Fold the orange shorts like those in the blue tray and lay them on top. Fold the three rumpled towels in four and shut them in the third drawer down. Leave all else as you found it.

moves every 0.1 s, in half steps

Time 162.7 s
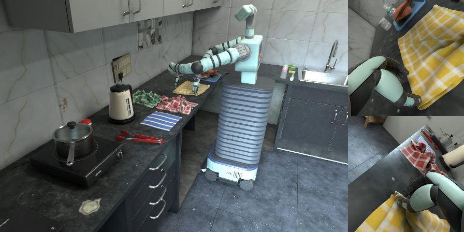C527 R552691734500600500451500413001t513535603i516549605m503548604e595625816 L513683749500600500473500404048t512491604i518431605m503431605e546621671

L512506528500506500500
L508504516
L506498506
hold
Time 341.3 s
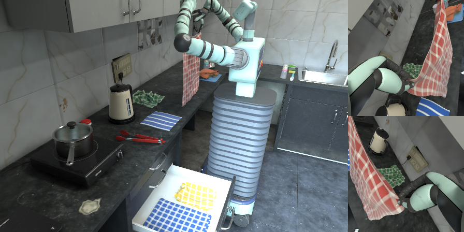C527 R549567713515599492401516503000t513536603i518546605m504545604e609555764 L519567648515599492549486414000t515462603i518454606m504454605e514562570

hold
hold
hold
B500497500
B500488500
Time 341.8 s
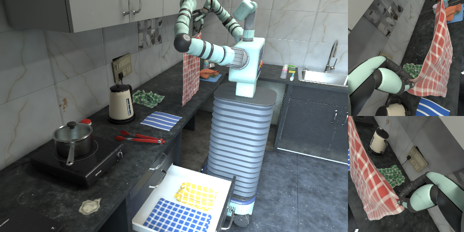C527 R549567713515599492401516503000t513536603i518546605m504545604e610555765 L519567647515599492549486414000t515462603i518454606m504454605e514562571

B501477499
B501466499
B501456499
B502448498
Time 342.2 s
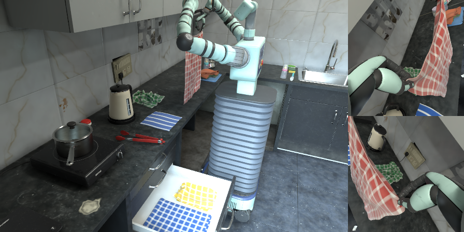C527 R554567726516599493401516503000t513536603i518546605m504545604e616555778 L524567660515599493548486414000t515462603i518454606m504454605e519562585

B502442498
B502438498
B502436498
B501437499
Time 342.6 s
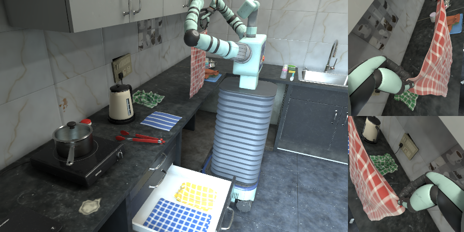C527 R565567752515598492401516503000t513536603i518546605m504545604e627555803 L535567687515599492548486413000t515462603i518454606m504454605e529562610

B501440499
B502444498
B502451498
B501460499
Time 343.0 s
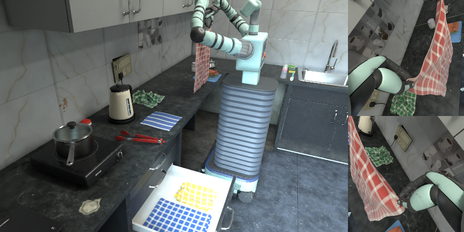C527 R576567777515599492401515504000t513536603i518546605m504545604e637555826 L546567712515599492547486413000t515462603i518454606m504454605e539562633

B501470499
B501481499
R498494486502502499500
hold
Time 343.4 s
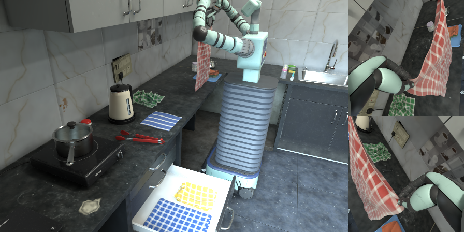C527 R580567785515598492401516505000t513536603i518546605m504545604e640554834 L549567720515599492547486413000t515462603i518454606m504454605e542562641

hold
hold
hold
hold
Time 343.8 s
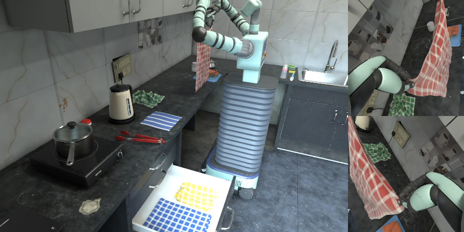C527 R579567783516598492401516505000t513536603i518546605m504545604e641554834 L548567718515599492547486413000t515462603i518454606m504454605e542562642

hold
hold
hold
hold
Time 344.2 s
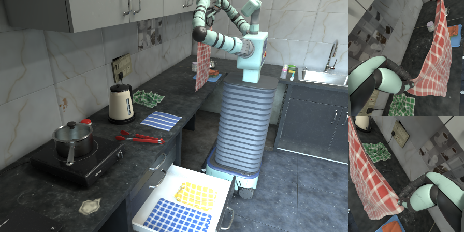C527 R579567784515598492401516505000t513536603i518546605m504545604e641554834 L549567719515599492547486413000t515462603i518454606m504454605e542562642

hold
hold
hold
hold
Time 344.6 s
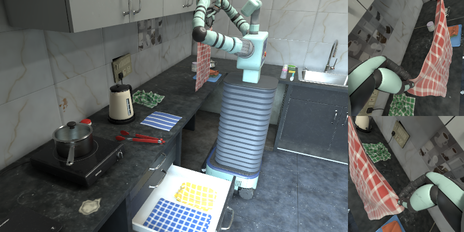C527 R579567784515598492401516505000t513536603i518546605m504545604e641554834 L548567719515599492547486413000t515462603i518454606m504454605e542562642

hold
hold
hold
hold
hold
